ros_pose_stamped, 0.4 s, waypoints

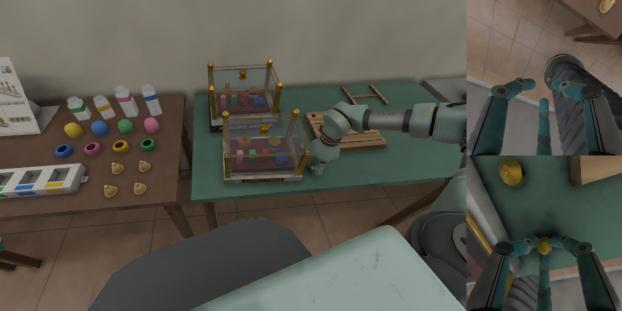R 394 -458 19, 0 0 -100, -86 -50 0, 22, tips 0 -18 147, 16 10 147, -17 10 147. L 299 344 273, 0 0 -100, 67 -74 0, 34, tips 0 25 146, 21 -13 147, -22 -13 147. Base. Camera 93 -26 638, 58 -21 -79, -34 -94 0
right_pose: {position: {x: 0.3937, y: -0.4579, z: 0.0187}, orientation: {x: -0.867, y: 0.499, z: 0.001, w: 0.001}}
right_gripper: {position: 0.0220}
right_thumb: {thumb_x: 0.0000, thumb_y: -0.0181, thumb_z: 0.1471}
right_index: {index_x: 0.0164, index_y: 0.0098, index_z: 0.1471}
right_middle: {middle_x: -0.0171, middle_y: 0.0099, middle_z: 0.1467}
left_pose: {position: {x: 0.2986, y: 0.3441, z: 0.2727}, orientation: {x: 0.933, y: 0.361, z: 0.000, w: 0.001}}
left_gripper: {position: 0.0342}
left_thumb: {thumb_x: 0.0000, thumb_y: 0.0252, thumb_z: 0.1463}
left_index: {index_x: 0.0215, index_y: -0.0126, index_z: 0.1468}
left_middle: {middle_x: -0.0218, middle_y: -0.0129, middle_z: 0.1467}
base: {forward: 0.0000, left: 0.0000, turn_left: 0.000}

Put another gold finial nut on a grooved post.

right_pose: {position: {x: 0.3943, y: -0.4580, z: 0.0593}, orientation: {x: -0.868, y: 0.496, z: -0.001, w: 0.002}}
right_gripper: {position: 0.0044}
right_thumb: {thumb_x: 0.0000, thumb_y: -0.0050, thumb_z: 0.1411}
right_index: {index_x: 0.0018, index_y: 0.0012, index_z: 0.1383}
right_middle: {middle_x: -0.0029, middle_y: 0.0019, middle_z: 0.1387}
left_pose: {position: {x: 0.2986, y: 0.3444, z: 0.2724}, orientation: {x: 0.933, y: 0.361, z: 0.000, w: 0.001}}
left_thumb: {thumb_x: 0.0000, thumb_y: 0.0253, thumb_z: 0.1462}
left_index: {index_x: 0.0214, index_y: -0.0126, index_z: 0.1469}
left_middle: {middle_x: -0.0217, middle_y: -0.0129, middle_z: 0.1467}
base: {forward: 0.0000, left: -0.0004, turn_left: 0.001}
